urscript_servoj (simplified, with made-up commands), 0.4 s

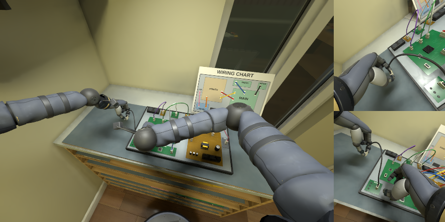R joints 73 12 -97 111 30 -93 129, 473 67 109, 13 30 -94, 93 -38 1, 15, tips 15 26 124, 15 68 125, 7 44 69, -10 41 60, -22 40 55. L joints 90 43 -110 85 95 -34 14, 615 163 109, -13 -15 -98, -87 49 5, 4, tips 15 -34 124, 16 -61 125, 7 -45 63, -10 -42 56, -22 -41 51. Torso joints 792. Base. Camera 131 -8 625, 70 -8 -71, -11 -99 0
right: servoj([1.2706, 0.2087, -1.6894, 1.9292, 0.5174, -1.6266, 2.2494])
right: rq_move(215)
right: set_thumb([0.015, 0.026, 0.124])
right: set_index([0.015, 0.068, 0.125])
right: set_middle([0.007, 0.044, 0.069])
right: set_ring([-0.010, 0.041, 0.060])
right: set_little([-0.022, 0.040, 0.055])
left: servoj([1.5767, 0.7433, -1.9229, 1.4784, 1.6663, -0.6000, 0.2420])
left: rq_move(245)
left: set_thumb([0.015, -0.034, 0.124])
left: set_index([0.016, -0.061, 0.125])
left: set_middle([0.007, -0.045, 0.063])
left: set_ring([-0.010, -0.042, 0.056])
left: set_little([-0.022, -0.041, 0.051])
set_torso([0.792])
set_base([0.000, 0.000, 0.0000])

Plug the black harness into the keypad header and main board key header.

right: servoj([1.3803, 0.5334, -1.5875, 2.1626, 0.6548, -1.3430, 2.0097])
right: rq_move(212)
right: set_thumb([0.016, 0.025, 0.124])
right: set_index([0.015, 0.067, 0.125])
right: set_middle([0.007, 0.044, 0.072])
right: set_ring([-0.010, 0.041, 0.064])
right: set_little([-0.021, 0.040, 0.058])
left: servoj([1.6890, 0.7094, -2.0268, 1.6599, 1.3400, -0.6478, 0.7516])
left: rq_move(255)
left: set_thumb([0.017, -0.045, 0.121])
left: set_index([0.017, -0.051, 0.122])
left: set_ring([-0.010, -0.042, 0.057])
left: set_little([-0.021, -0.041, 0.051])
set_base([0.000, 0.000, 0.0002])
